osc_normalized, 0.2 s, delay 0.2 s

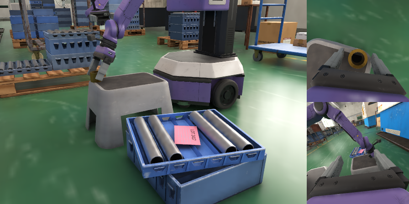R 518 -101 469, 0 100 -7, 100 -1 -8, 94. L 658 134 246, 50 6 -87, 11 -99 0, 82. Camera 928 1144 496, -45 -83 -34, -88 48 -1

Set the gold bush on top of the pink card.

[0.000, 0.000, 0.000, 0.000, 0.000, 0.000, -1.00, 0.000, 0.000, 0.000, 0.000, -0.001, 0.000, 0.09]
